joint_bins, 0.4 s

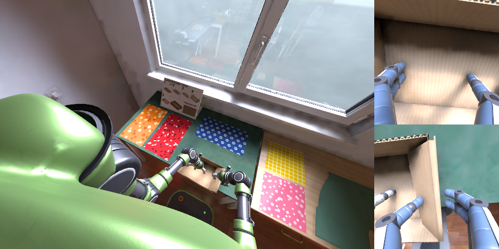R joints -9 -14 91 43 -73 89, 351 -98 52, 0 4 -100, -3 -100 -4, 40, tips 0 -34 144, 12 23 147, -12 23 146. L joints -13 -9 81 42 -69 87, 363 88 17, 0 1 -100, -2 -100 -1, 119, tips 0 68 145, 12 -67 146, -12 -68 146. Torso joints 775. Base. Camera 93 31 1010, 50 25 -82, 45 -89 0

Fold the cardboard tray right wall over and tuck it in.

127 129 127 126 129 129 79 128 128 128 128 128 128 128 128 128 128 128 128 128 128 128 239 128 128 128 128 128 128 128 128 128 128 128 128 128
